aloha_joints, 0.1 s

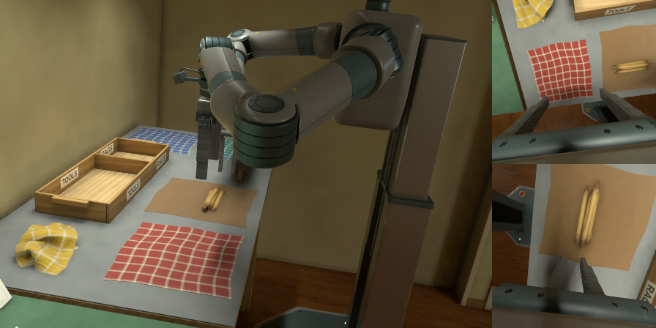R joints 81 28 -113 124 67 -72 10, 429 -94 72, 0 0 -100, 100 3 0, 31. L joints 58 62 -56 137 83 -104 70, 419 307 229, 0 0 -100, 0 -100 0, 128. Torso joints 802. Base. Camera 233 1319 604, 9 -94 -34, -99 -13 10
[1.007, 1.075, -0.975, 2.387, 1.454, -1.814, 1.219, 1.00, 1.420, 0.486, -1.975, 2.164, 1.172, -1.262, 0.166, 0.24, 0.802, 0.000, 0.000, 0.000]

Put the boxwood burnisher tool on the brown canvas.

[1.007, 1.075, -0.976, 2.387, 1.453, -1.815, 1.220, 1.00, 1.436, 0.665, -2.032, 2.265, 1.115, -1.233, 0.076, 0.24, 0.802, 0.000, 0.000, 0.000]
